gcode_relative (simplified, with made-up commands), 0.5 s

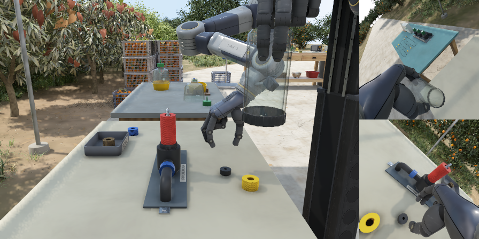R 373 58 100, 0 0 -100, 97 -26 0, 49, tips 15 15 124, 24 79 125, 6 79 126, -10 41 66, -21 39 60. L 481 380 357, 0 0 -100, -55 -84 0, 50, tips 15 -13 124, 24 -78 126, 6 -77 126, -10 -43 56, -22 -41 51. Base. Camera 717 707 369, -31 -91 -27, -95 32 -1

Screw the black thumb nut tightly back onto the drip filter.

T1 G91 G1 X-4.5 Y1.5 Z-46.1 A0.0 B0.0 C0.0 S45.4
T1 M100 (thumb) 0.1 0.0 -0.1
T1 M100 (index) 0.0 -2.4 0.0
T1 M100 (middle) 1.0 -1.8 0.0
T1 M100 (ring) 0.0 -1.1 0.8
T1 M100 (little) -0.3 0.1 0.5
T2 G91 G1 X0.0 Y0.0 Z0.0 A0.0 B0.0 C0.0 S34.6
